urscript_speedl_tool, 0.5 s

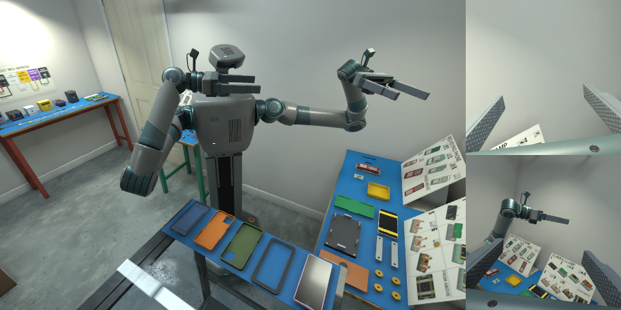R 65 206 741, 100 7 4, 4 -4 -100, 128. L 543 233 674, 32 7 -94, -93 -13 -33, 128. Base. Camera 688, -1 55 84, 100 2 0

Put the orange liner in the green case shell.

speedl(in_tool([0.000, 0.001, 0.001, 0.00, 0.00, 0.00]), a=5) # right
rq_move(0) # right
speedl(in_tool([-0.020, 0.029, 0.047, -0.03, 0.17, 0.39]), a=5) # left
rq_move(0) # left
set_base([0.000, 0.000, 0.000])
